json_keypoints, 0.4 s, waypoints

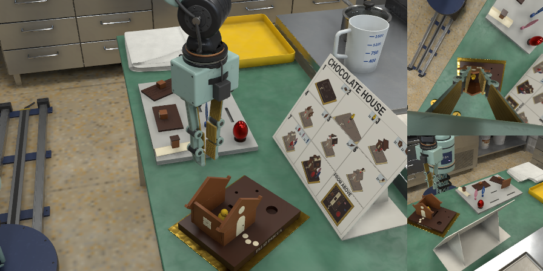R 712 -407 203, 0 -1 -100, 89 46 0, 26. Camera 512 -1253 909, 18 78 -61, 97 -23 0
{"arm": {"points": [711.2, -405.6, 322.8, 691.2, -417.5, 202.8, 731.9, -396.3, 202.7]}}

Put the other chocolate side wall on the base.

{"arm": {"points": [726.5, -308.0, 321.5, 704.6, -317.3, 201.7, 746.9, -299.6, 201.3]}}
